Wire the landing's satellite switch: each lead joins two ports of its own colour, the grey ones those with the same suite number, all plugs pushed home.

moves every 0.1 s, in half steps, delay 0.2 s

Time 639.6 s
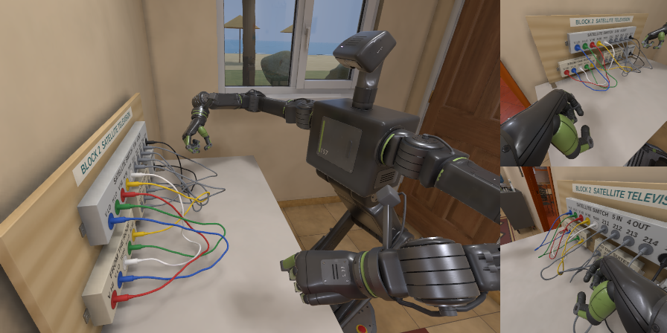C526 R459593465545582464436501423010t518529607i518565608m506543574r490540566l479539559e505565553 L528594334503582557600500495010t517471606i517435608m506456574r490460566l478461560e624562319

hold
hold
hold
R523486511t499490500i499509500
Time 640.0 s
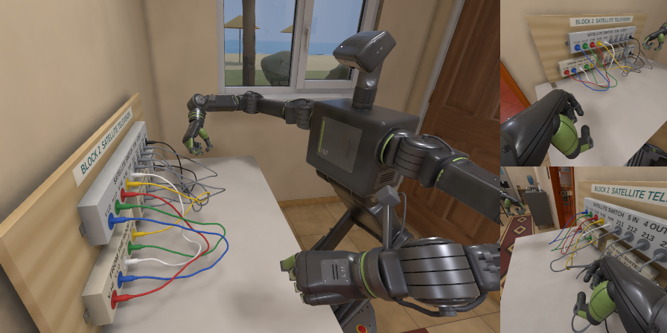C526 R460594466548582468446499416010t518529607i518565608m506543574r490540566l479539559e504566552 L528594334503582557600500495010t517471606i517435608m506456574r490460566l478461560e624562319

R547472523
R562462532
R568458534
R568458534
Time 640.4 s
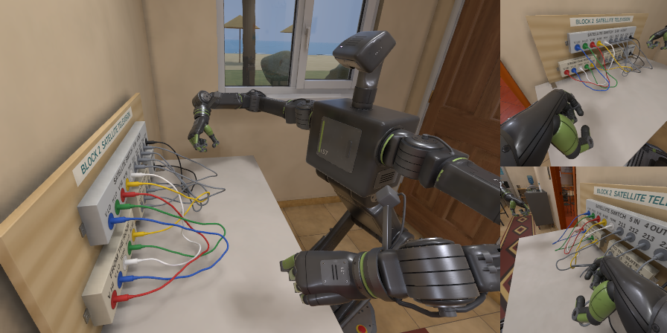C526 R468590470548582468446499416023t517520607i517573608m506543574r490540566l479539559e511564557 L528594334503582557600500495010t517471606i517435608m506456574r490460566l478461560e624562319

R566460534
R556466529
R545472523e535498520
R525484511e516504509
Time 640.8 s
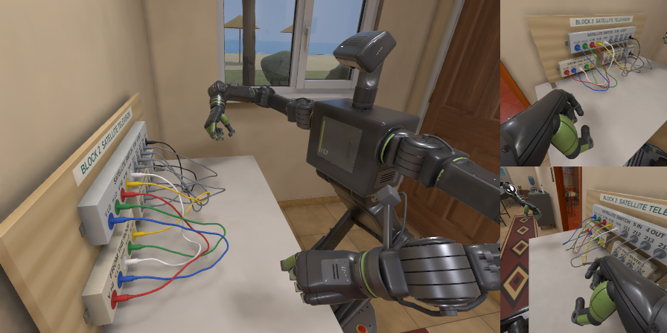C526 R482581477547582468445499416024t517519607i517574608m506543574r490540566l479539559e523561565 L528594334503582557600500495010t517471606i517435608m506456574r490460566l478461560e624562319

hold
R500498500
hold
hold
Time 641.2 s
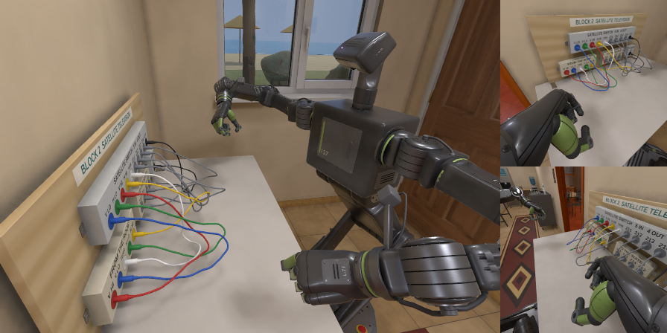C526 R485579478548582468446499416024t517519607i517574608m506543574r490540566l479539559e525561566 L528594334503582557600500495010t517471606i517435608m506456574r490460566l478461560e624563319

hold
hold
hold
hold
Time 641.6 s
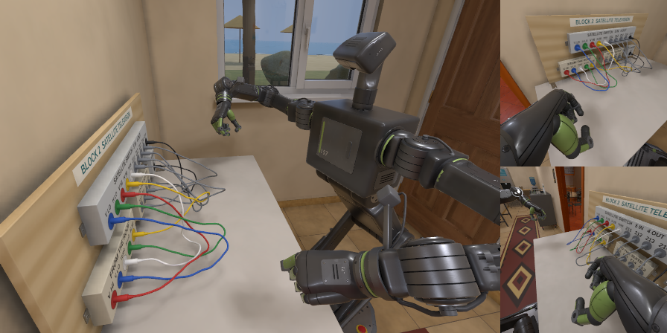C526 R485579478548582468446499416024t517519607i517574608m506543574r490540566l479539559e525561566 L528594334503582557600500495010t517471606i517435608m506456574r490460566l478461560e624563319

hold
hold
hold
hold
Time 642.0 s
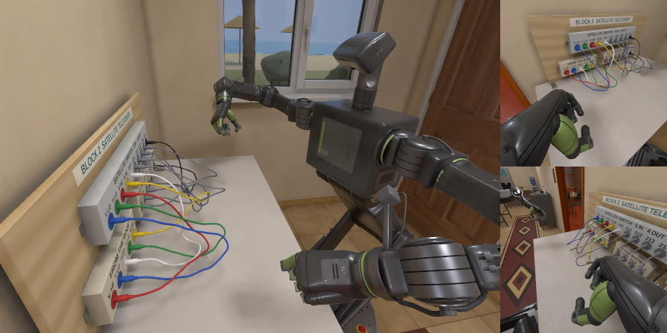C526 R485579478548582468446499416024t517519607i517574608m506543574r490540566l479539559e525561566 L528594334503582557600500495010t517471606i517435608m506456574r490460566l478461560e624563319

done
